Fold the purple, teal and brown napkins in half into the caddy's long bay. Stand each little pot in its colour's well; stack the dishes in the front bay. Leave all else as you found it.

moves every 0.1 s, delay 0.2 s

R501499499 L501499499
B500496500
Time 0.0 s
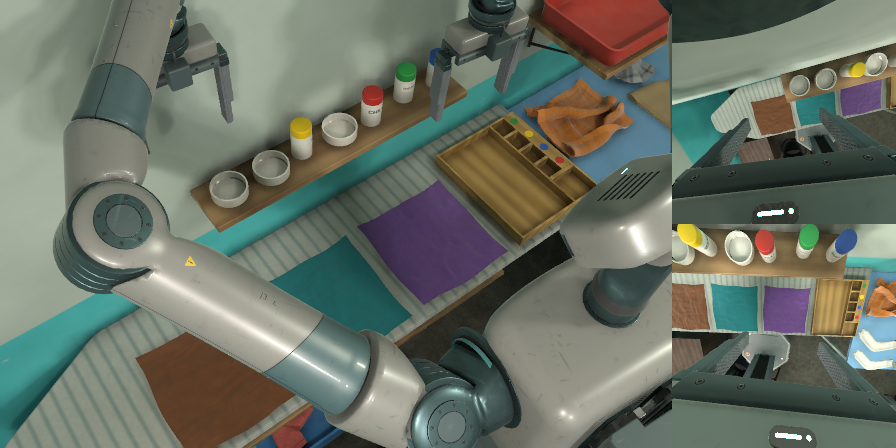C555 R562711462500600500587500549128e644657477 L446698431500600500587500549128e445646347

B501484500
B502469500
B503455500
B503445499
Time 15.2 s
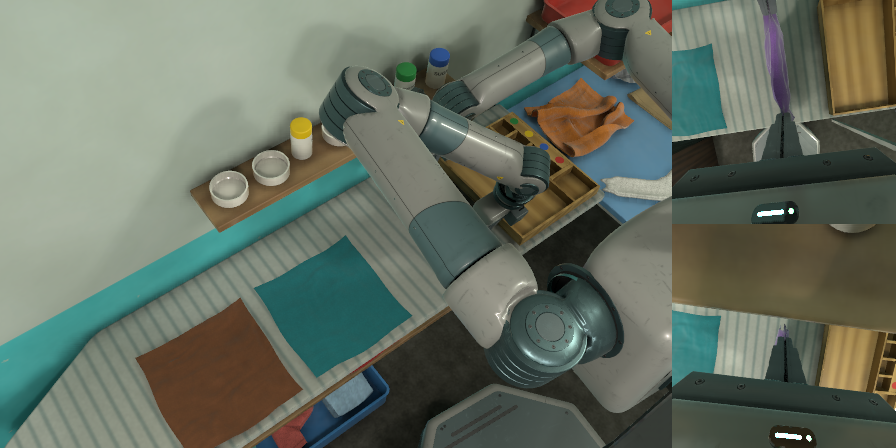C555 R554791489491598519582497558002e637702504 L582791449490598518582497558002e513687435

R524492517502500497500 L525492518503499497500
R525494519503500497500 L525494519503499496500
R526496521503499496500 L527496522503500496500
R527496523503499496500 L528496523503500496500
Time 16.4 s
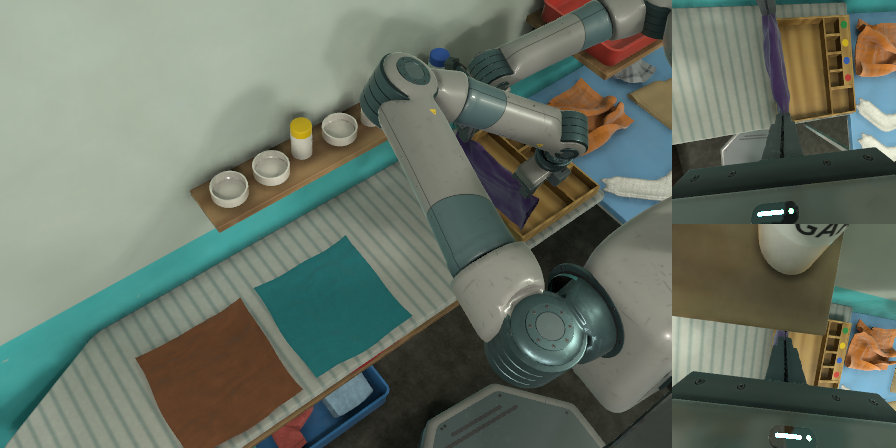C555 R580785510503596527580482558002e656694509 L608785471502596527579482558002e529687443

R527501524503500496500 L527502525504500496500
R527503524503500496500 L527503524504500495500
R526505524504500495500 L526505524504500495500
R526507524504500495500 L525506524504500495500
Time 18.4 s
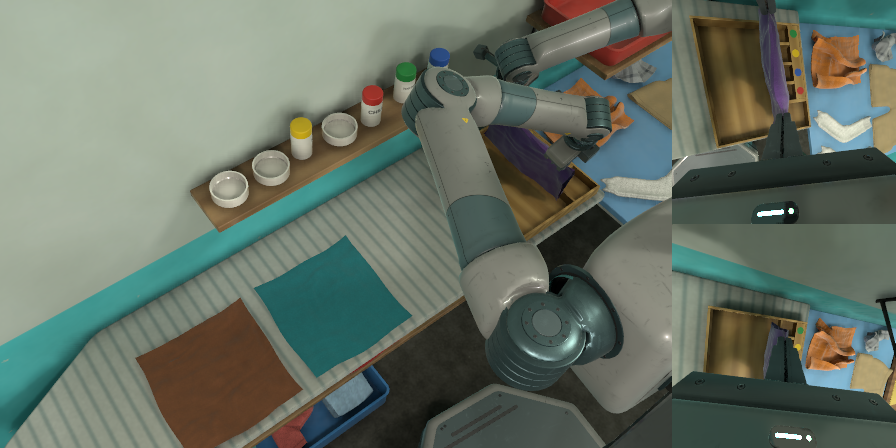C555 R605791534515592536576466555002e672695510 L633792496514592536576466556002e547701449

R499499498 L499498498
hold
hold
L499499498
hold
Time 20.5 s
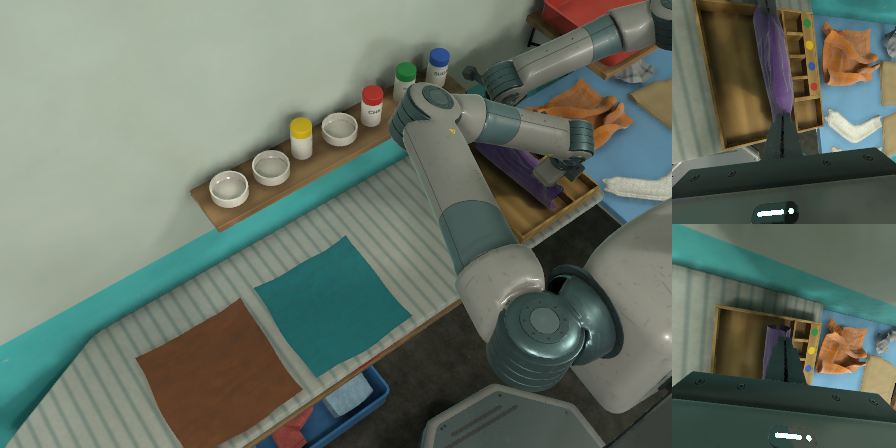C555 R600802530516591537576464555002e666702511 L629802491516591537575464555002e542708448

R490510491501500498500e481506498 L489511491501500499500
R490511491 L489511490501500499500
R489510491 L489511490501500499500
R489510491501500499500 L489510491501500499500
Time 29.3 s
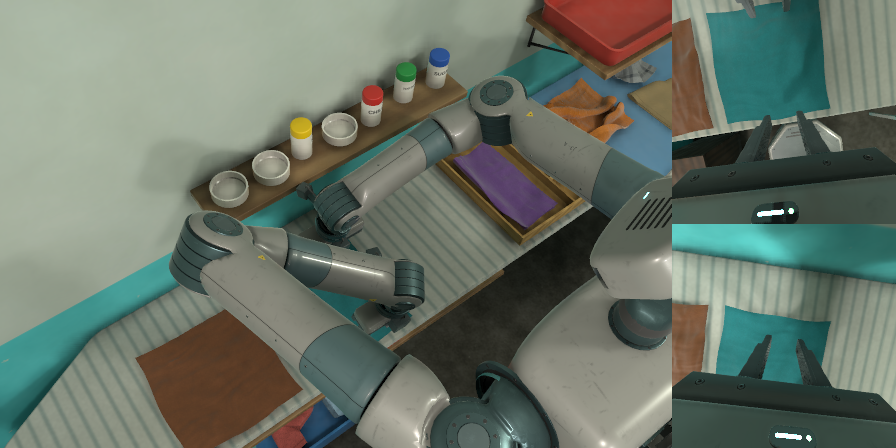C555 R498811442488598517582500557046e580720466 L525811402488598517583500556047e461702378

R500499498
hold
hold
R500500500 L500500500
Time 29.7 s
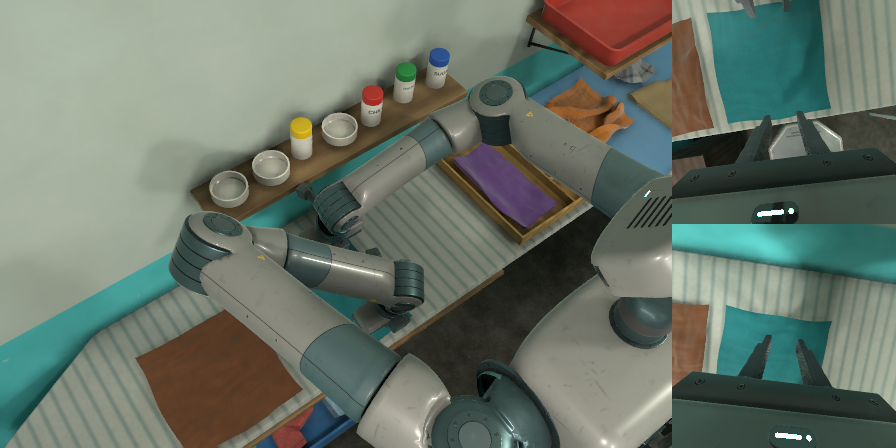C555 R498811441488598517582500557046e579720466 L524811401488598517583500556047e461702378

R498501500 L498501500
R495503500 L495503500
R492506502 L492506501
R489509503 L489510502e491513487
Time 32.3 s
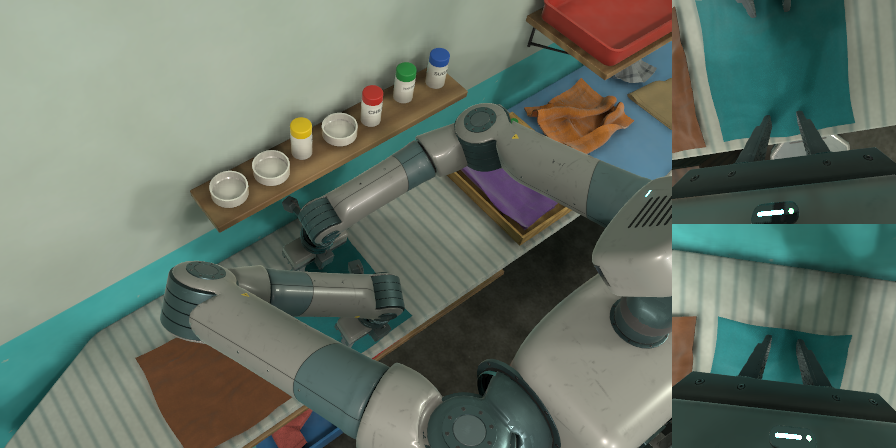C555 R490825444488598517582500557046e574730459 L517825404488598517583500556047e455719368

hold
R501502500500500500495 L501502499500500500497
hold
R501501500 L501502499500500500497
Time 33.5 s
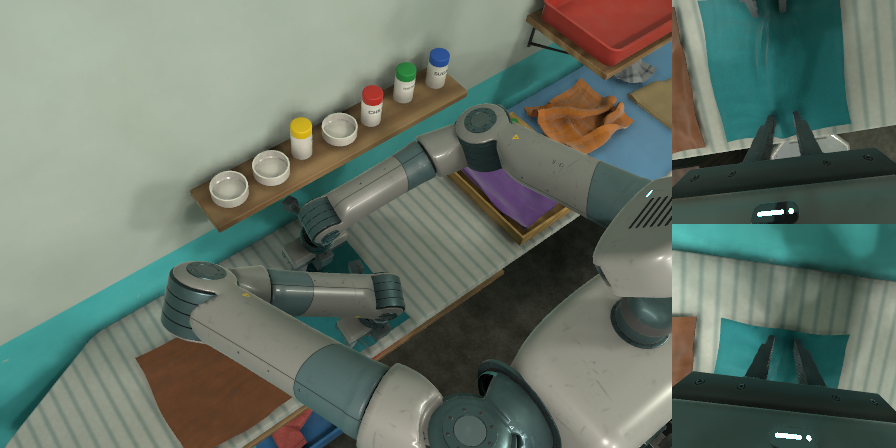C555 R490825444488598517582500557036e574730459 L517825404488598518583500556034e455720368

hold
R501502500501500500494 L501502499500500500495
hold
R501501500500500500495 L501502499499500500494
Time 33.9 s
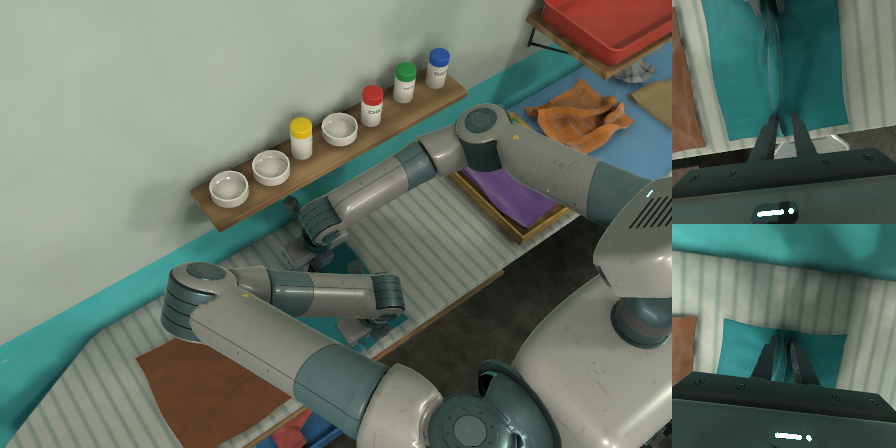C555 R490825444488598517583500556026e574730459 L517825404488598518582500557025e455720368

hold
R501502500500500500495 L501502500500500500495
hold
R502502500500500500497 L500502499500500500497
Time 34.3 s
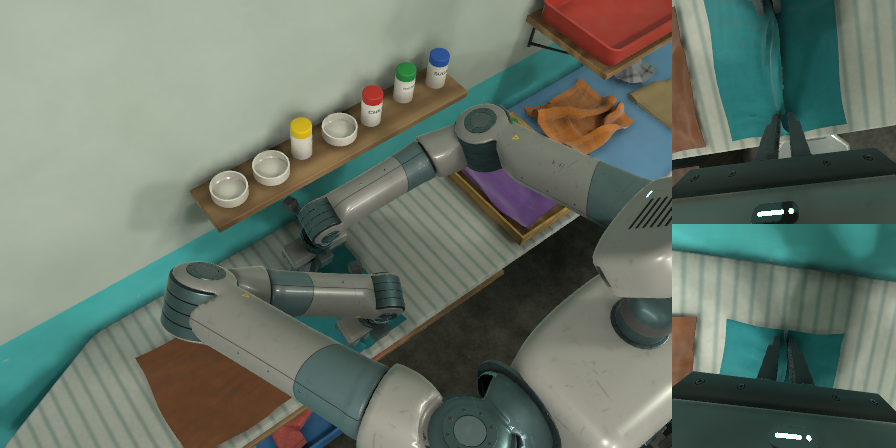C555 R490825444488598517583500556016e574730459 L517825404488598517582500557015e455720368

hold
L500502499500500500495
hold
hold
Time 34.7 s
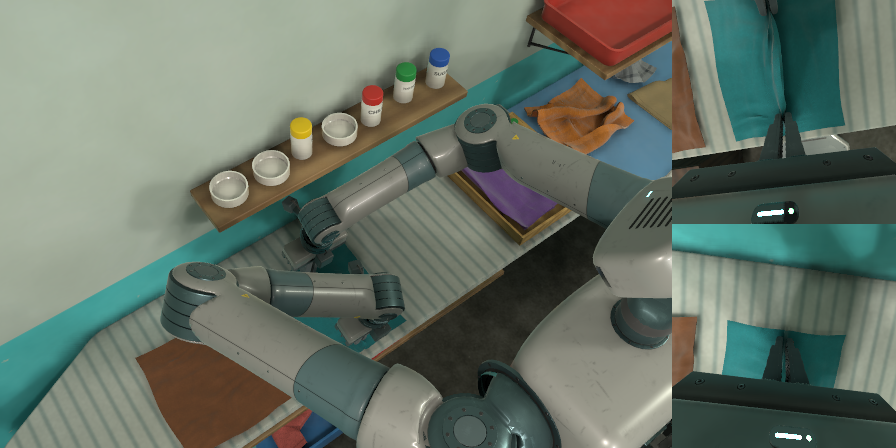C555 R490825444488598517583500556007e574730459 L517825404488598517583500556006e455720368

hold
hold
hold
hold
hold
hold
hold
L501503499
hold
L501502499
hold
hold
hold
hold
hold
hold
hold
hold
hold
hold
hold
L501503499
hold
L501502499
hold
R502503500
hold
R502502500
hold
hold
L501503499
hold
L501502499
hold
R502503500
hold
R502502500
hold
hold
hold
hold
hold
hold
hold
L501503499
hold
R502503500 L501502499
hold
R502502500
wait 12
R501499500
hold
hold
R501500500500500500495
R501499500
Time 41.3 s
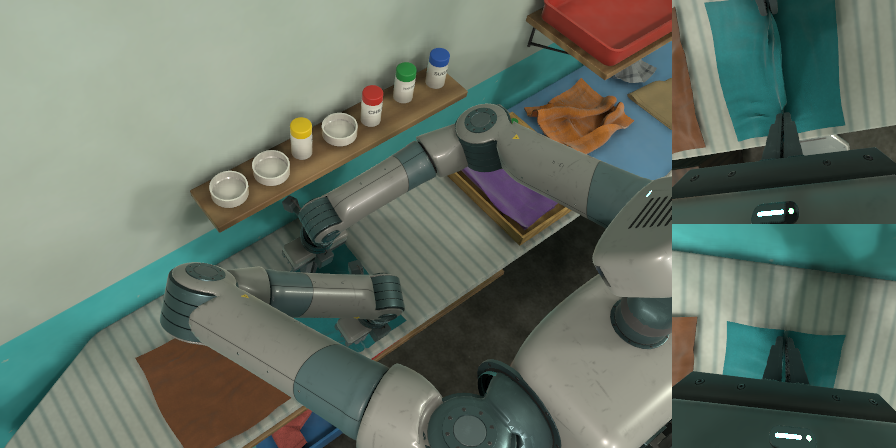C555 R490825444488598517583500556006e574730459 L517825404488598518583500556002e455720367

hold
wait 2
R501499500500500500510
R501499500500500500507
hold
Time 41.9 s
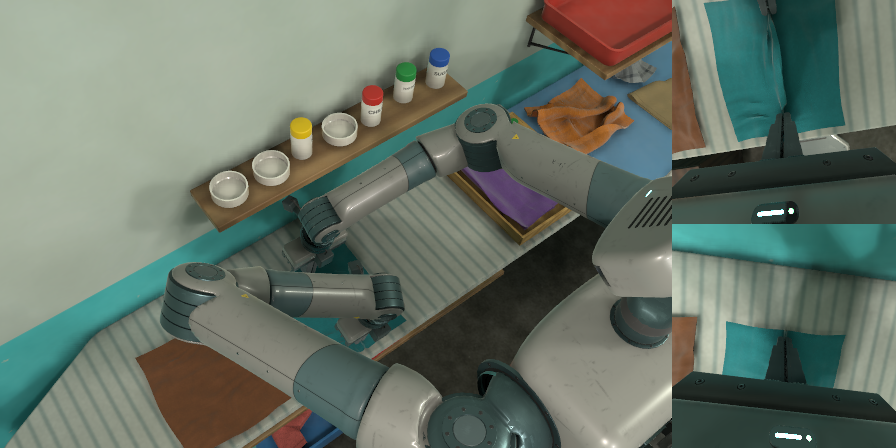C555 R490825444488598517583500556002e574730459 L517825404488598518583500556002e455720367

R501499499500500500497
hold
R501499499500500500506
hold
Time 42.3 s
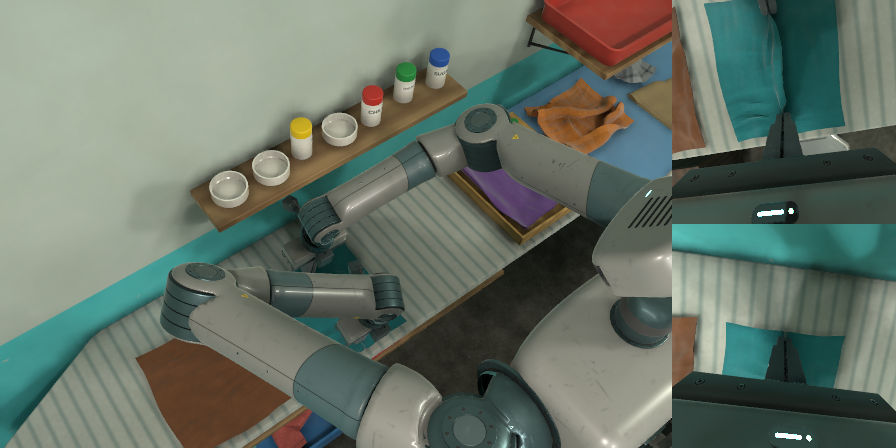C555 R490825444488598517583500556002e574730459 L517825404488598518583500556002e455720367

hold
R501499500500500500495
hold
hold
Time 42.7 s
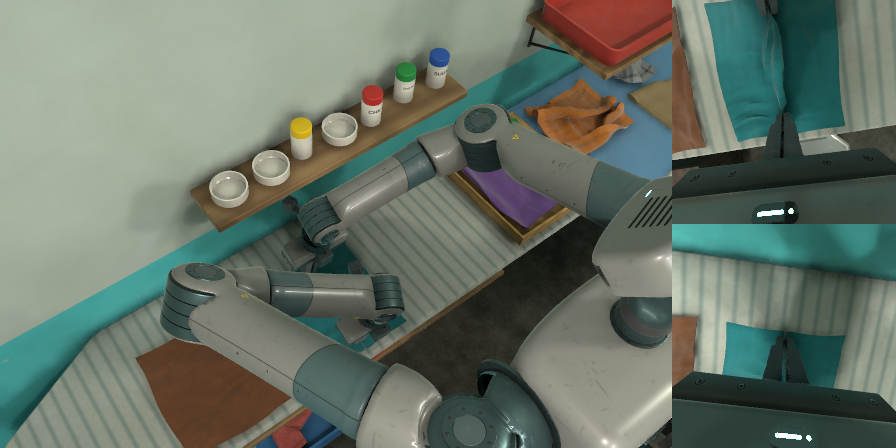C555 R490825444489598516583500556005e574730459 L517825404488598518583500556002e455720367

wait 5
L501501499
R501499500501499501500 L501499499
R501495500 L501495499
R502490500 L501489499
R502483499 L501483499499499501500
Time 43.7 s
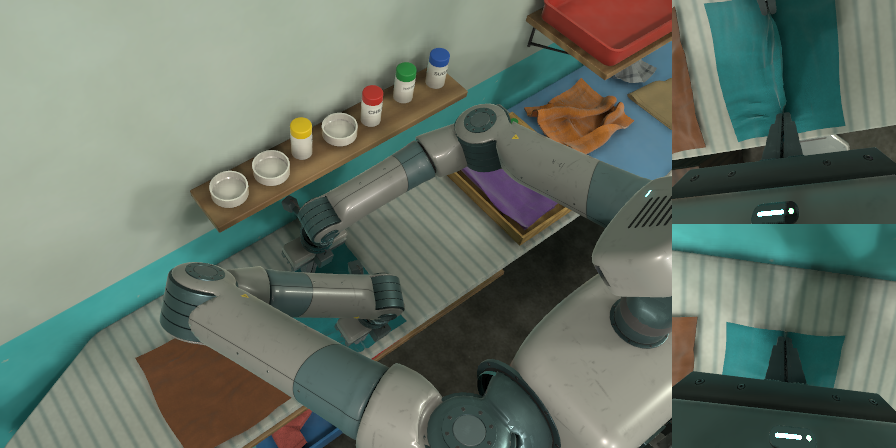C555 R490825444488598517582500557002e574730459 L517825404488598518583500556002e455720367

R502478499 L502478499
R502474498 L502473499
R503470498 L503470499
R503467498 L503467498
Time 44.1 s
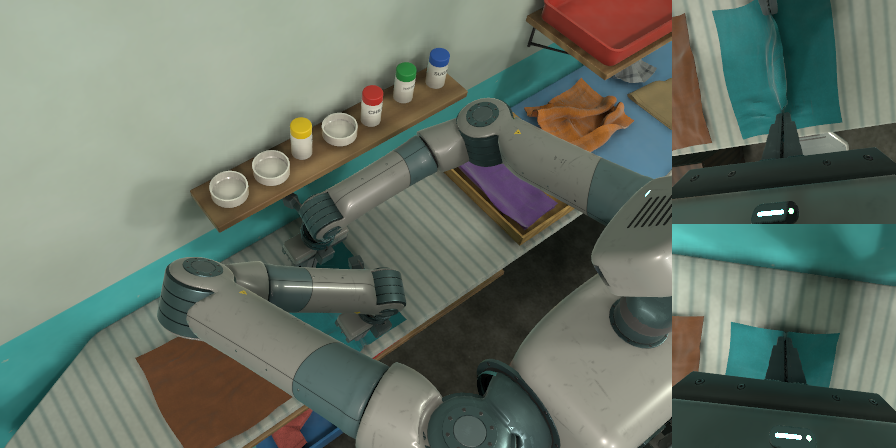C555 R490820444488598517582500557002e574728460 L517820404488598517582500557002e454717368

R504465498e501478506 L503465498
R504465497501499500500e500477505 L504465498500499500500
R504464498e500475505 L505465498
R507465498 L508465500
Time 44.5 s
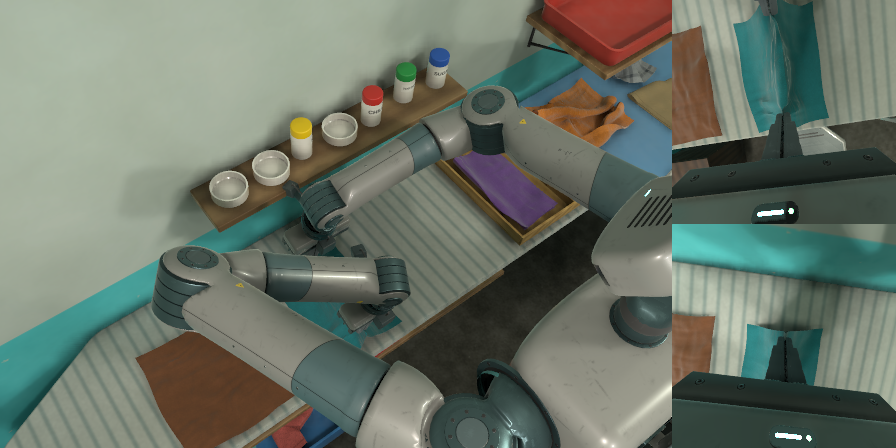C555 R491810444488598517582500557002e575722462 L518810403488598517582501557002e454710368

R510464501500499499500 L512464502500499500500e504471507
R515464504500498499500 L517464505500498499500e508471511
R520465506501498498500 L521465508
R523468508501498498500 L525469509501498498500
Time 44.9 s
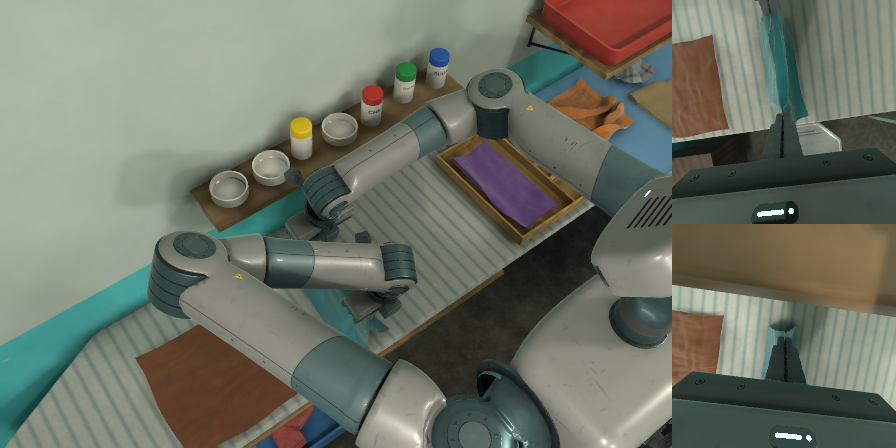C555 R493799443488598518581500558002e576714465 L520799404488598517581500558002e454701369

R524473508501498498500 L527473511501498498500
R524480510501498498500 L527480512502498498500
R524487510502498498500 L527487513501498498500
R524491511502498498500 L527492514501498498500
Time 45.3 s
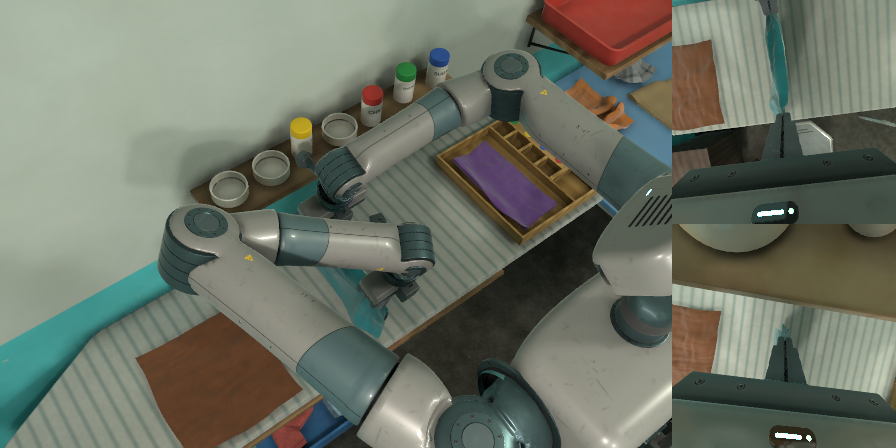C555 R499789446489598519580498560002e581707469 L527789407489598518580498560002e458694374

R524494512502497498500 L528495514501497498500
R525495513501497498500 L529496515502497498500
R526496514501497498500 L530496516502497498500e523501523
R527496514501497498500 L531496518502497498500
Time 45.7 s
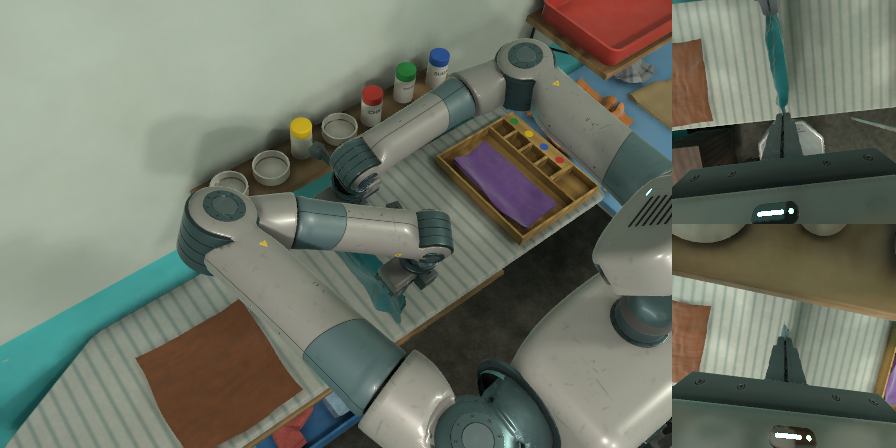C555 R507787449490597520578495562002e587704472 L536786411491598518578496562002e464693380

R528496515501497498500e522495511 L532496519502497498500
R528497515502497498500e523494511 L533497519
R527497515e523494510 L532498520502497499500
R525498514501498498500e521496509 L529499518502498499500
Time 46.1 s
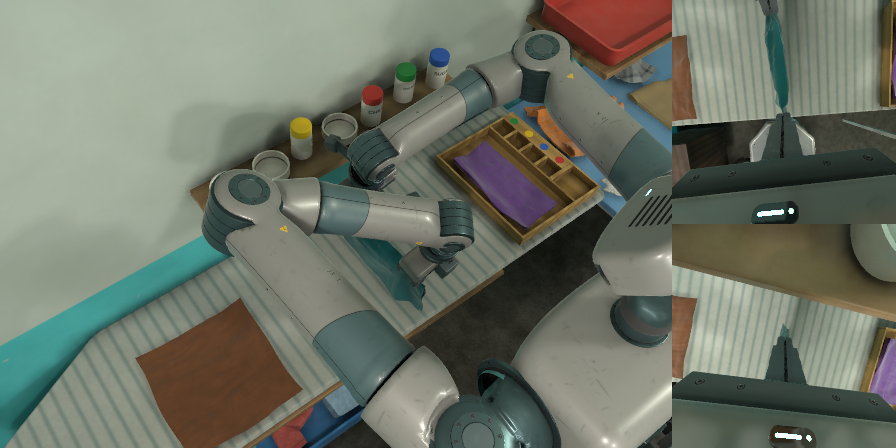C555 R515786454491597521576493565002e595703476 L546785417492598520576493565002e471693388

R522498513501498498500 L526499516502497499500
R518498511501498498500 L521498514
R515499508 L518499510501498499500
R511500506501499499500 L512499507501499499500
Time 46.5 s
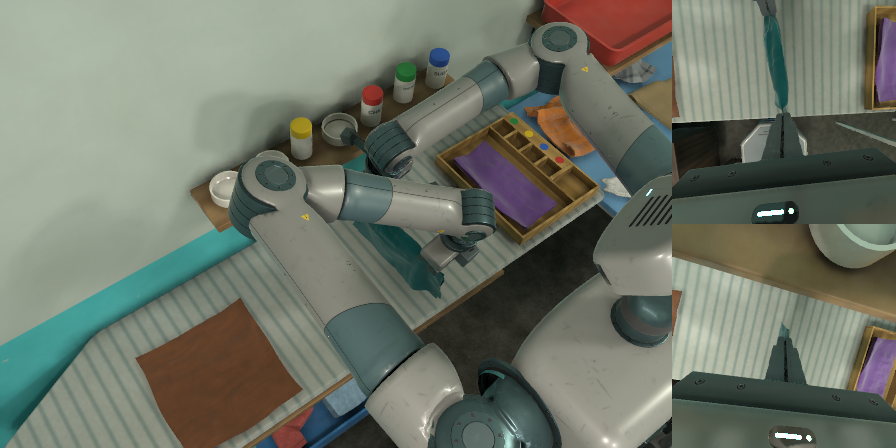C555 R523785459492597522574491566002e602701479 L555785423492597521574492566002e480694395

R507499503 L508499504
R504499502 L504499502
hold
hold
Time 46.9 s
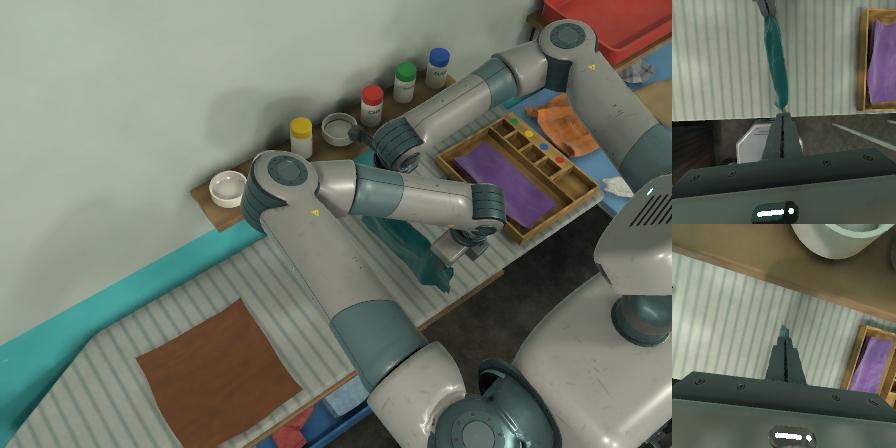C555 R527785461493597523573489567002e606700481 L559785426493597522573490567002e484695398

hold
hold
hold
R499499498 L500500498
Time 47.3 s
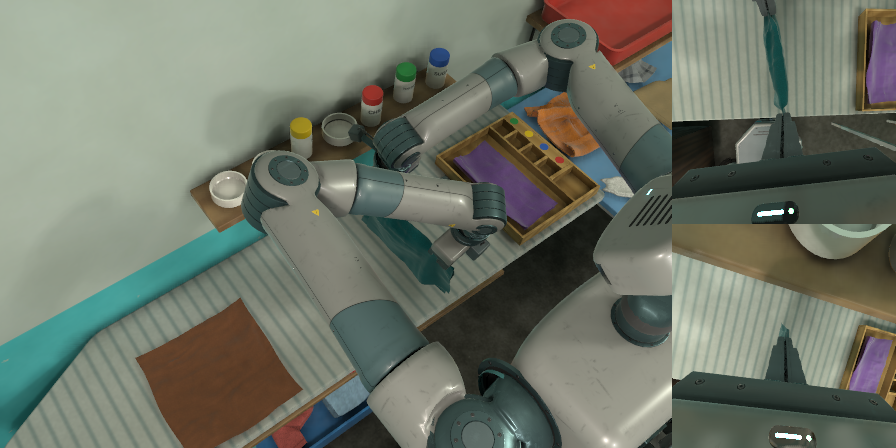C555 R527785462493597523573489567002e606700481 L559785426493597522574490567002e484695398

R499499497 L499500498
hold
L499499498
hold
R500499499
hold
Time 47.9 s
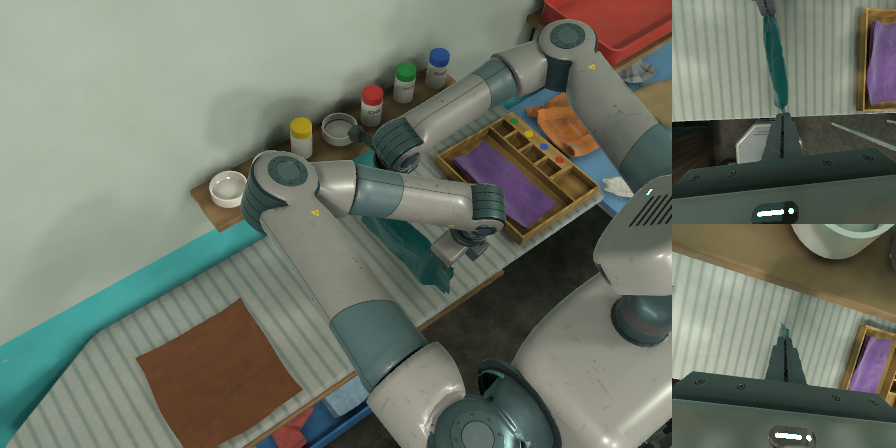C555 R527785461493597523573489567002e606700481 L559785426493597522574490567002e484695398

B500499500
B502492497
B505478491
B509462485
B511450481
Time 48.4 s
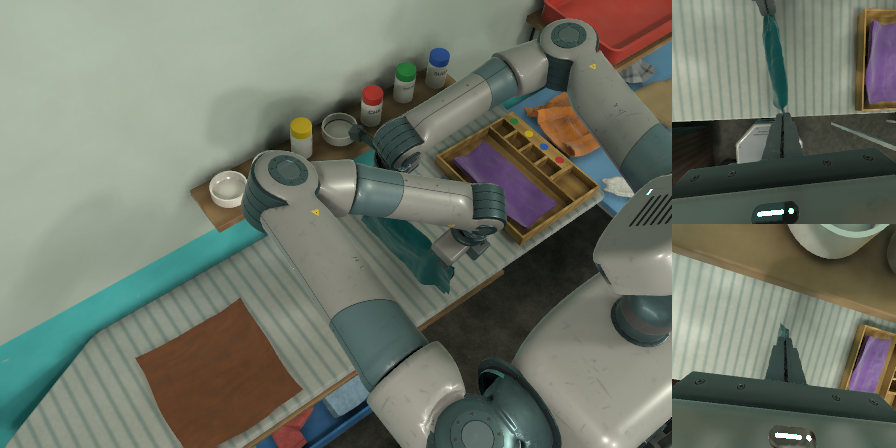C555 R528785462494597523574489567002e607701481 L560785427494597522574490567002e485695399

B513444478
B513443477
B512448479
B509459484
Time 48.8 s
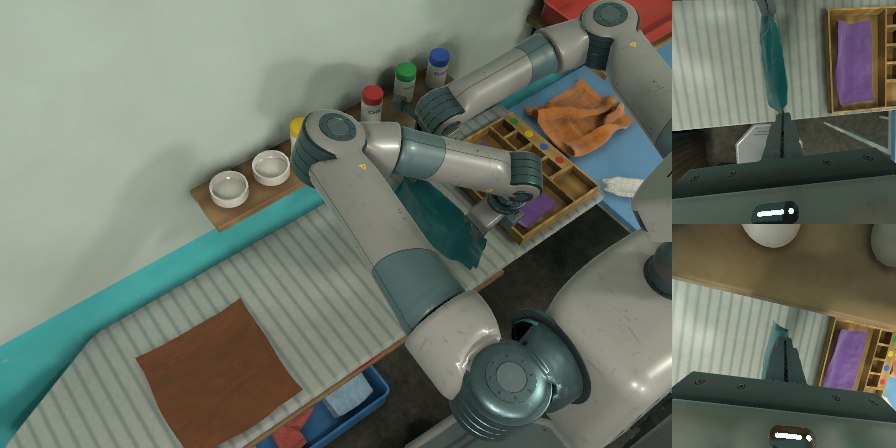C555 R551785484495597523578490562002e628701495 L581785446494597522578491562002e502695420

B506473489
hold
hold
hold
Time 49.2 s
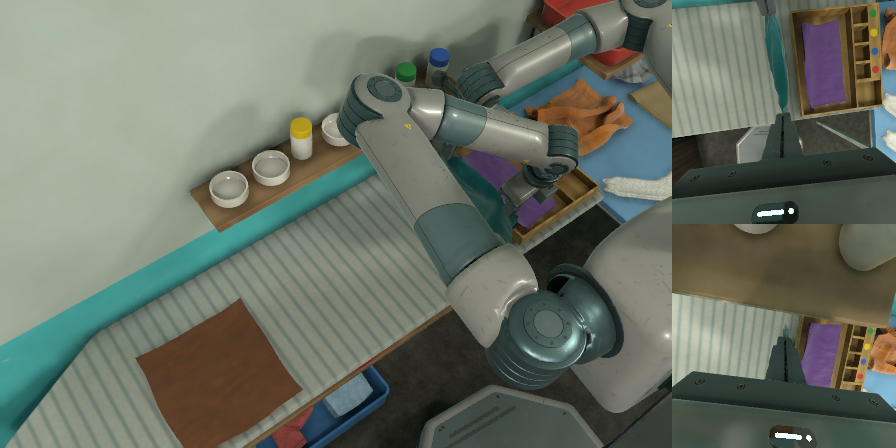C555 R568785497495597523580490559002e648700507 L597785459495597522580491559002e518695438

B500499500
hold
hold
hold
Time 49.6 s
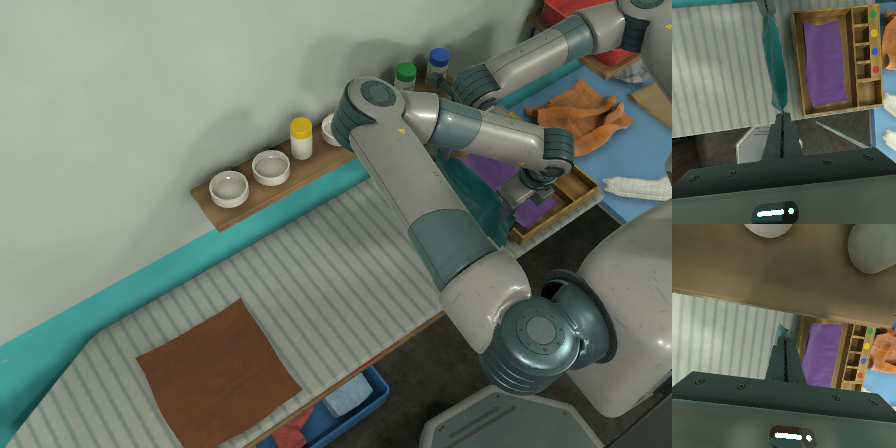C555 R567785496496597524580489559002e648700507 L595785457496597523580490559002e518695438

hold
hold
hold
hold
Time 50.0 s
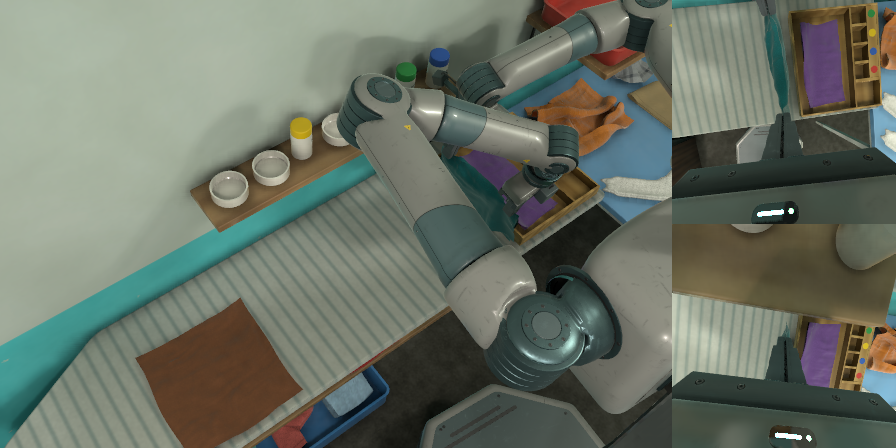C555 R568785497496597523580489559002e649701508 L596785458495597522580490559002e519695439

hold
hold
hold
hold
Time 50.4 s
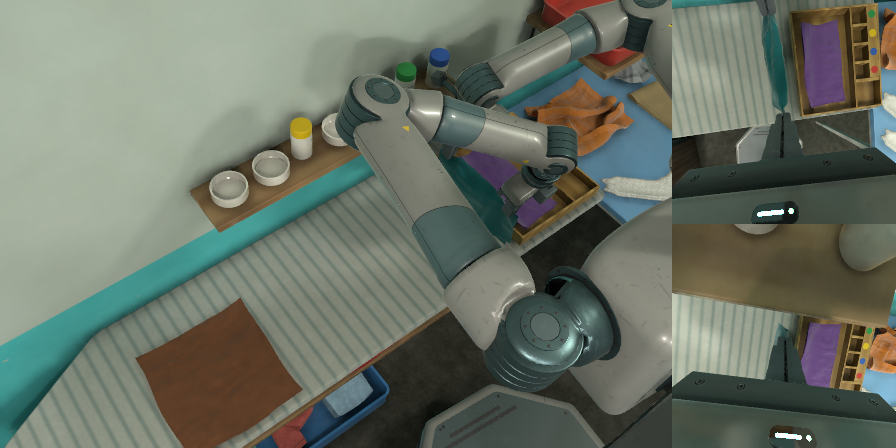C555 R568785497496597523580489559002e649701508 L596785458495597522580490559002e519695439

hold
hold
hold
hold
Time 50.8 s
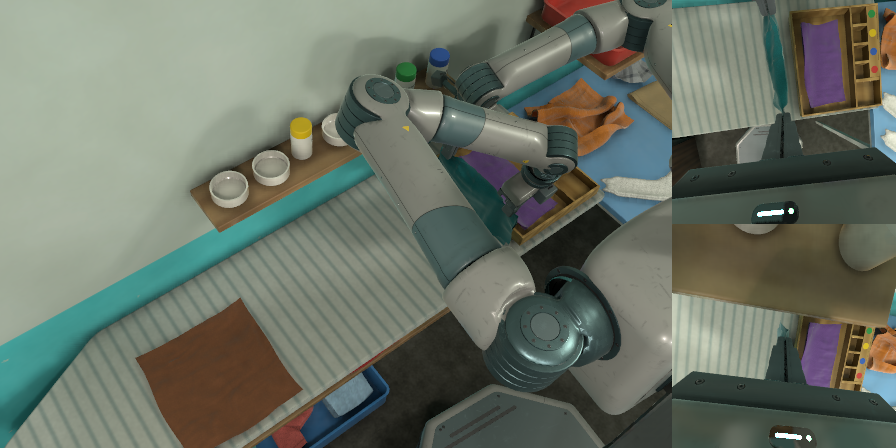C555 R568785497496597523580489559002e649701508 L596785458495597522580490559002e519695439

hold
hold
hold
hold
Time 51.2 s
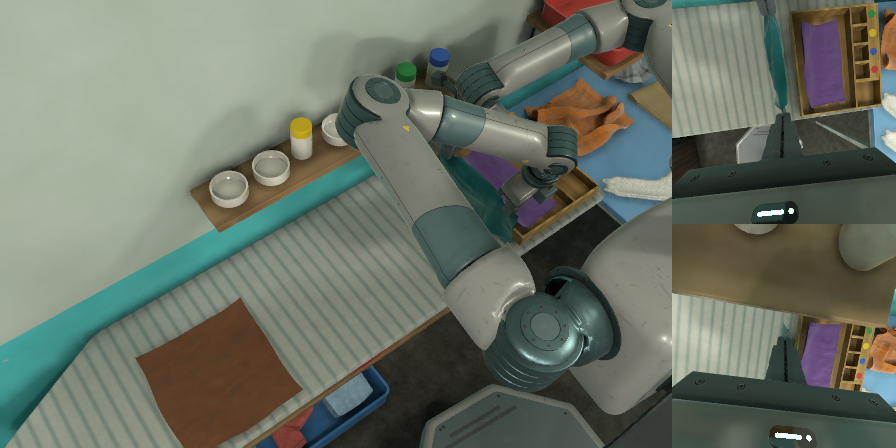C555 R568785497496597523580489559002e649701508 L596785458495597522580490559002e519695439

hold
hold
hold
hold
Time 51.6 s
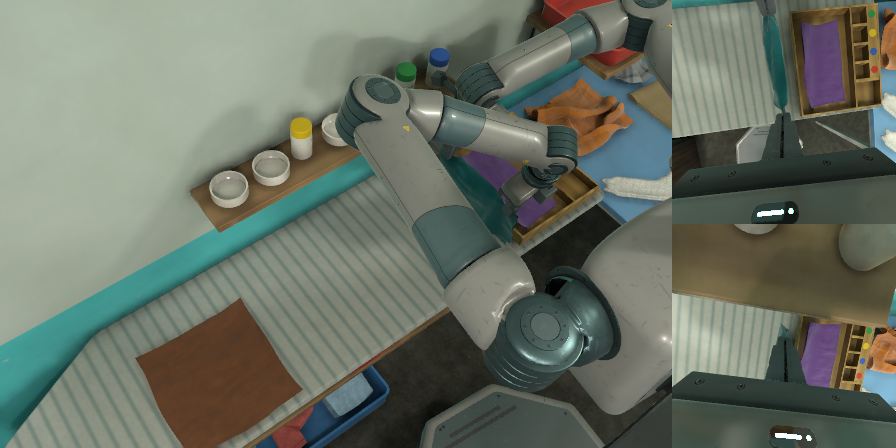C555 R568785497496597523580489559002e649701508 L596785458495597522580490559002e519695439

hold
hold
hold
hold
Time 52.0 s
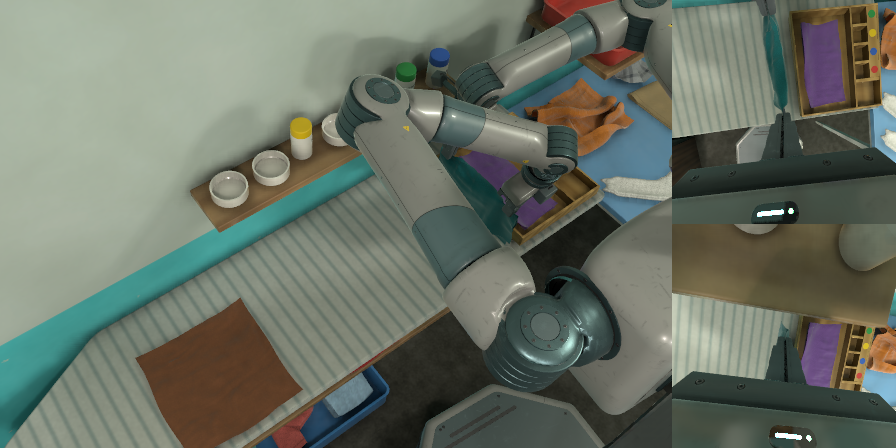C555 R568785497496597523580489559002e649701508 L596785458495597522580490559002e519695439

R501499500 L501499500
R502499501 L502499501
R504499503 L504499503
R507498506501500499500 L507499506501500499500
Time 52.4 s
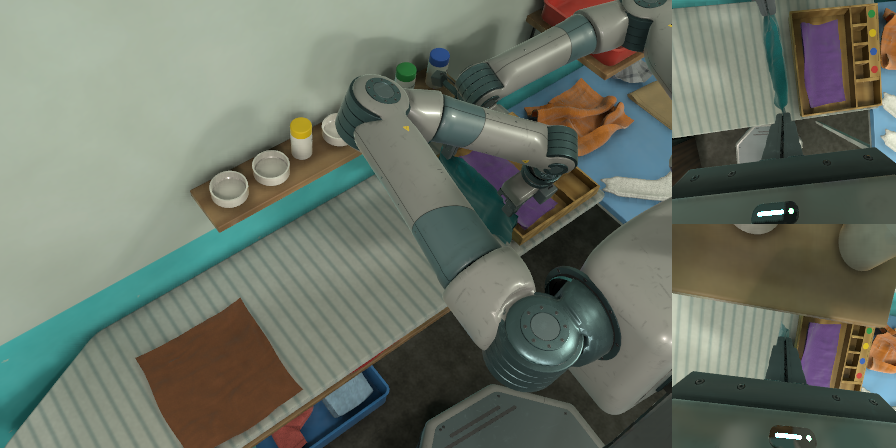C555 R568785497496597523580489559002e649701508 L596785458495597522580490559002e519695439

R510498509 L510498509
R512498512501500498500 L513498512502500498500
R515498515502500498500 L515498515502500497500
R518498518502500497500 L518498517503500497500
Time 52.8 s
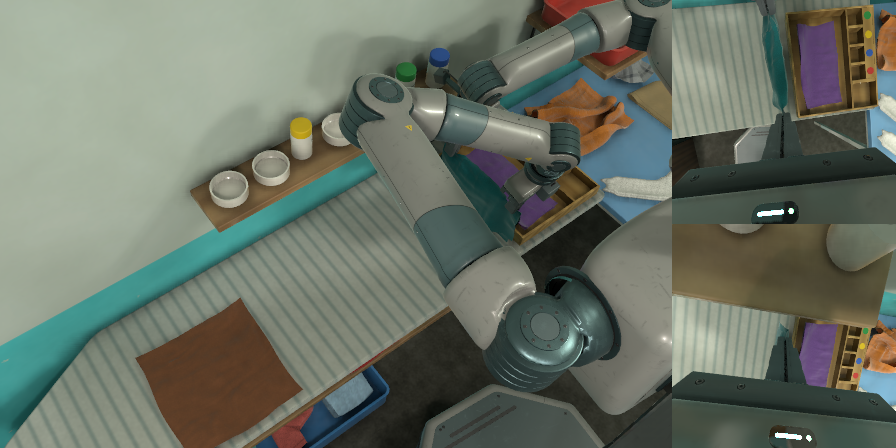C555 R570785499496597524580488559002e651700508 L599785460496597523580490559002e520695439

R521498521502500497500 L520498520503500496500
R522498522502501496500 L522498521503500496500
R523498523503501496500 L523498522503501496500
R523498523503501496500e515496502 L523498522504501496500
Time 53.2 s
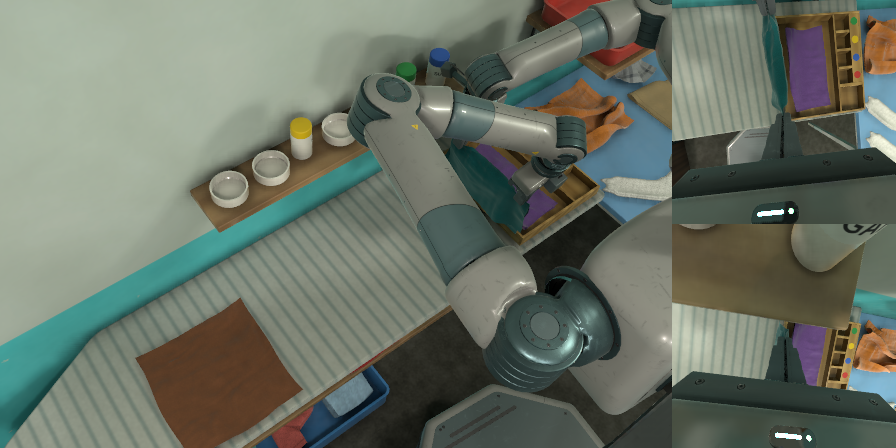C555 R576785505499597526580485559002e655700509 L604785466499597525580486559002e524696441

R523498523503500496500e516495502 L523498522504500496500
R523499522503500496500e513494501 L523498522504500495500
R523499522503500495500 L524499522504500495500
R523500522504500495500 L523500522504500495500
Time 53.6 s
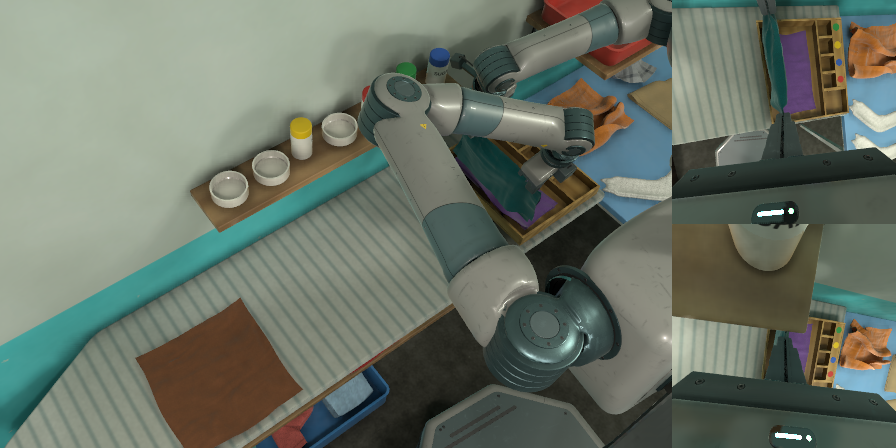C555 R583784513503596528579480558002e661698510 L612784474503596528579480558002e528698443

R523500522504500495500 L523500522504500496500
R523502522504500496500 L523502522504500495500
R524504521503500495500 L524504522504500495500
R524505521504500495500 L523505522504500495500
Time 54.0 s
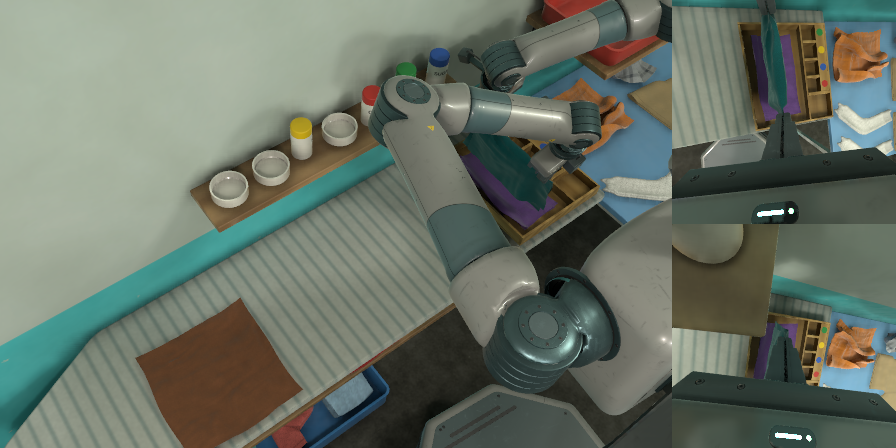C555 R591785520508595532578474557002e665697510 L619785481508595532578474557002e532701445

R523506521504500495500 L523506521504500495500
R522506520504500496500 L521506519504500495500
R519506517503500496500 L519506517503500496500
R517505514503500496500e504500500 L517506514503500496500
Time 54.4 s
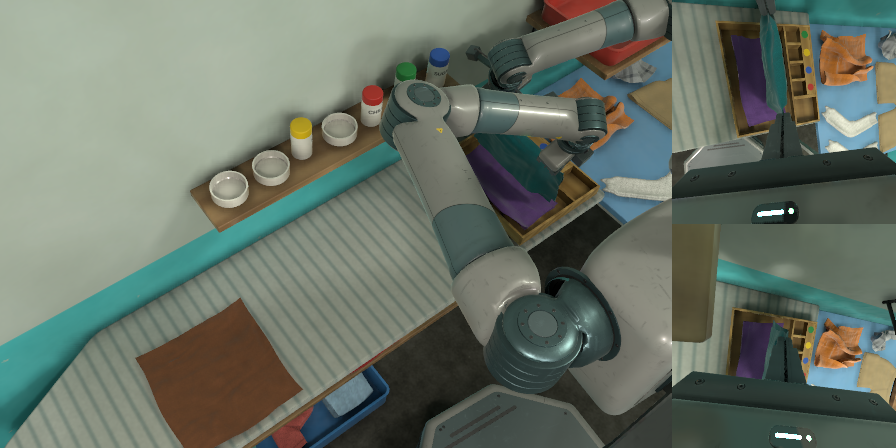C555 R598787528513593535577468556002e670698510 L627787489513593535577468556002e537705447

R514504511 L513504512503500497500e508505502
R511503509502500497500 L510504509e506506501
R508502506502500498500 L507502506502500498500e505503501
R505501504 L506502503e505505501
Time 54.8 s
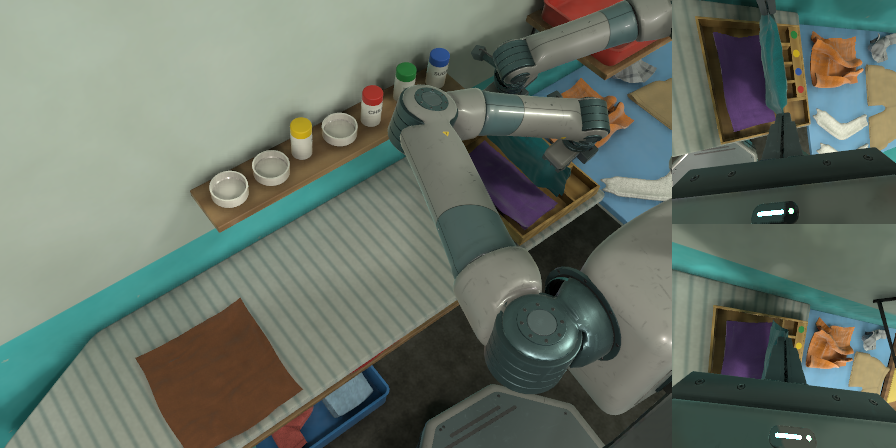C555 R604789533516591538575464555002e672698510 L632789494516591538575464555002e541709447

hold
R501499500
L500498499
hold
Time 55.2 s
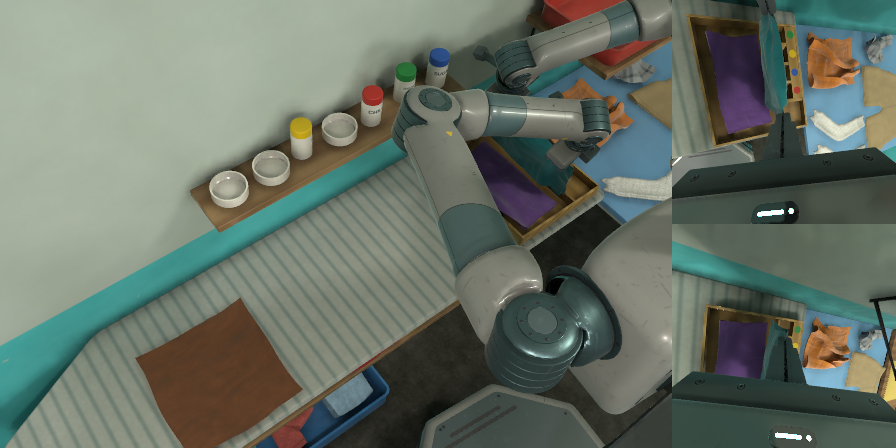C555 R606790534517591539575462555002e673698510 L634790495517591539575462555002e543709448

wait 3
R500501499 L500500499
R500503498 L500503499
R499507498 L499507498
R499510498500500500500 L499511498
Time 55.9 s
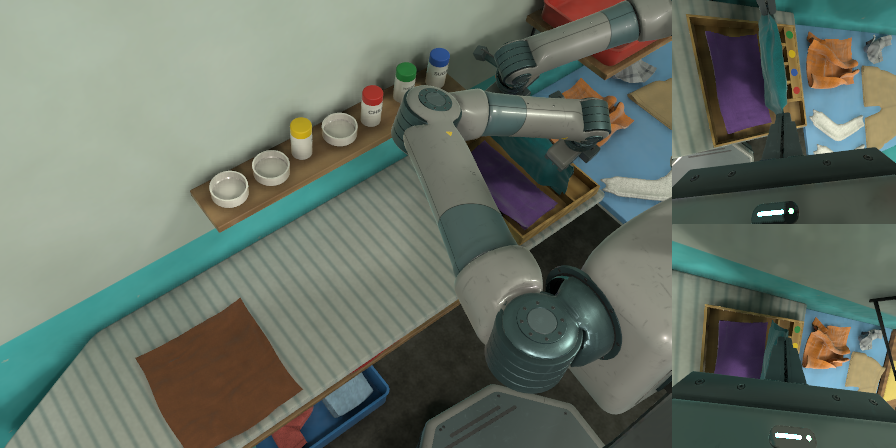C555 R606790534517591539575462554002e673698510 L634790495517591539575462555002e543709448

R498513497 L498513497
R497514497 L497515497
R496514495 L496514495
R494513493 L493513494
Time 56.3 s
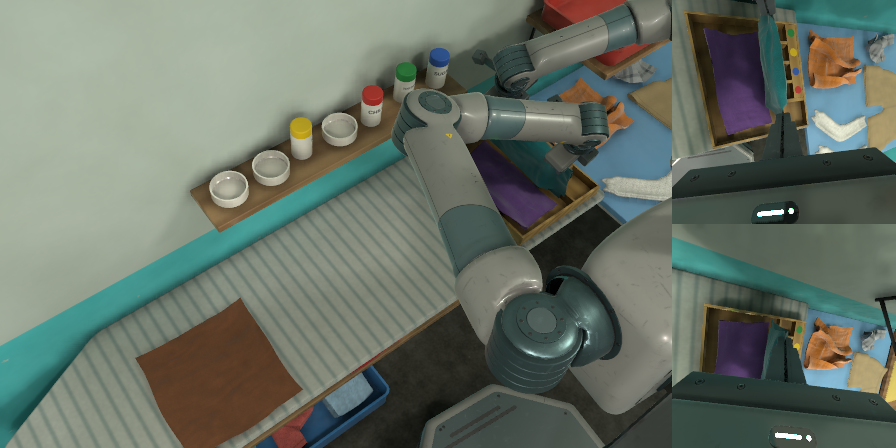C555 R606793534518591539575462555002e673700511 L634793495518591539575462555002e543711448

R491512491500500499500 L491512492500500499500
R488511490501500499500 L489511490
R487511490501500498500 L488511489501501498500
R487511490 L487511489
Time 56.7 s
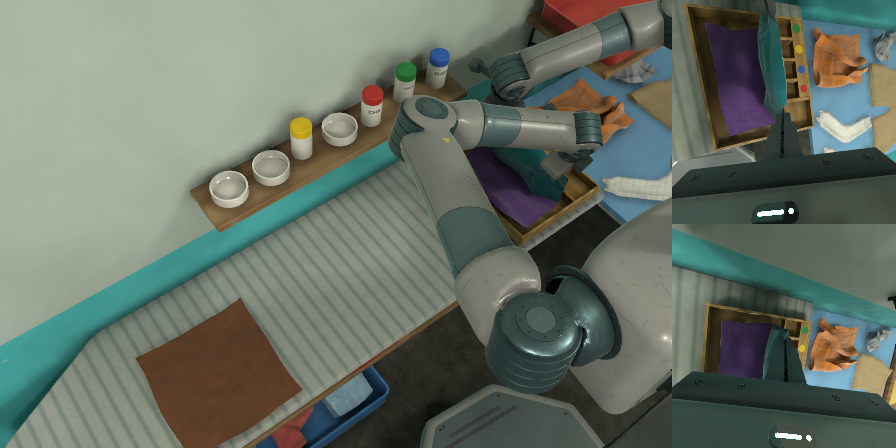C555 R604798533518591538575462555002e670703511 L632797494518591539575462555002e541714447

R488511490501500499500 L488511490
R489511490501500499500 L489511490501500499500
R489511490501500499500 L489511490
R489511490501500499500 L489512490501500499500
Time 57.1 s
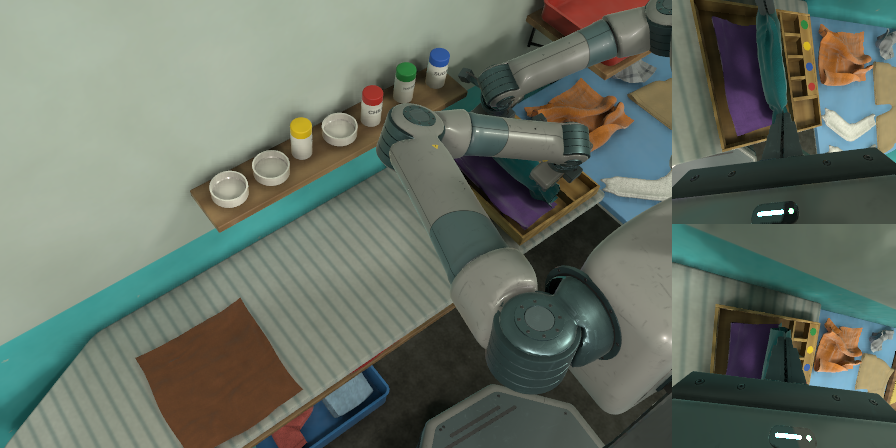C555 R599802530519590539574461554002e663707510 L628802491519590539574460554002e535718445

R489511490501500499500 L488512490501500499500
R489511490501500499500 L488512490501500498500
R489511490501500498500 L489511490
R489511491 L489511491501500498500
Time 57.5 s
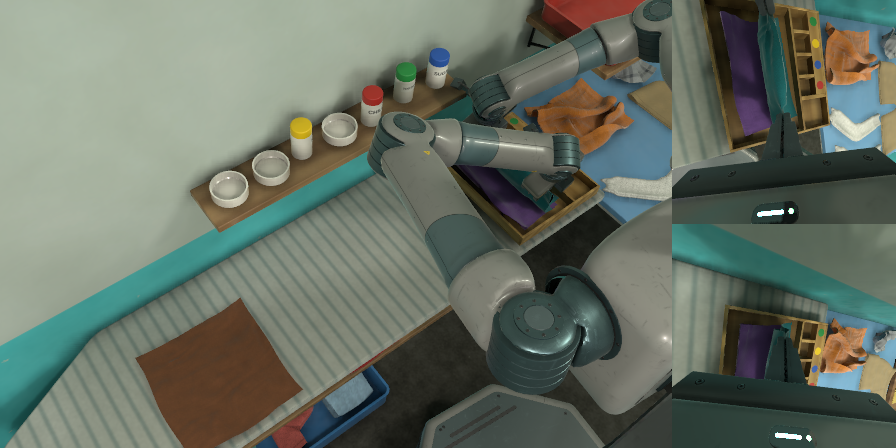C555 R596805527520589540574459554002e659709510 L625805488520589540574459554002e532721443

R488511491502500498500 L489511491
R488511491 L489512490501500498500
R488511490 L488512490502500498500
R489511490502500499500 L488512490
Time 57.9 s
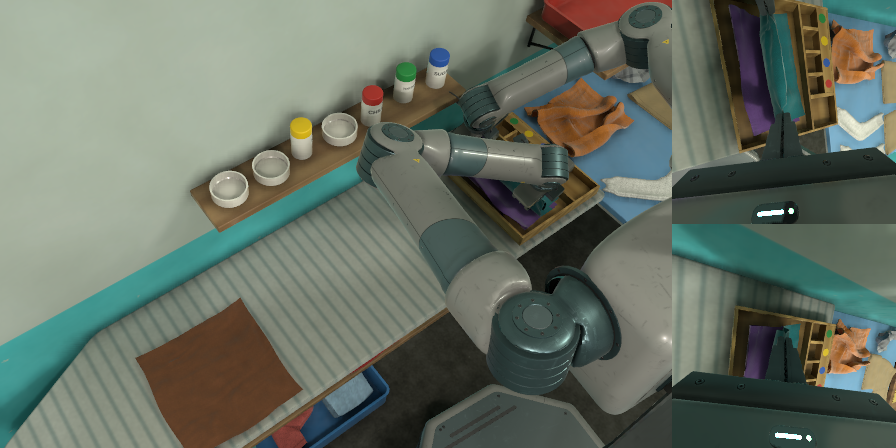C555 R593809525522589541573458553002e654712509 L621809486522589541573458553002e528724441

R489511491502500498500e479507494 L489511491502500498500
R489511490e477509493 L489511491
R489511491501499498500 L489511491501500498500
R489511490501500498500 L489511491502500498500
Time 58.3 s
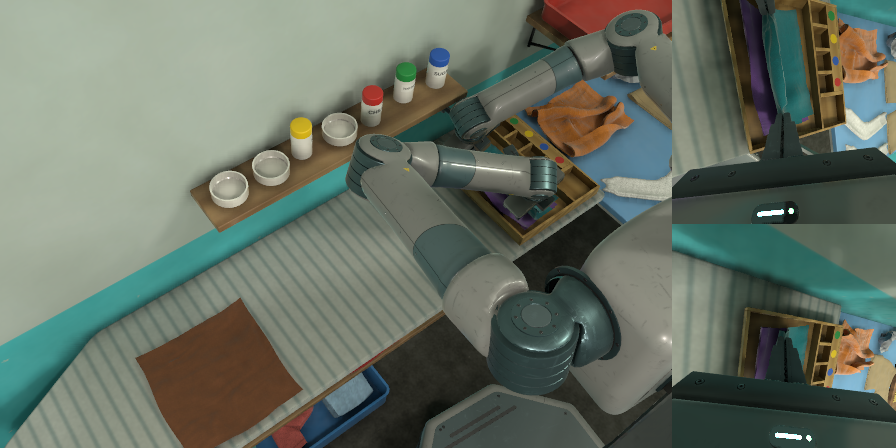C555 R589813522523588542573456552002e648716507 L618813483523588542572455552002e523728438

R490510491502500498500 L490510491
R491508492502500498500 L491509492502500498500
R493506494 L493507494
R495504496 L495504495
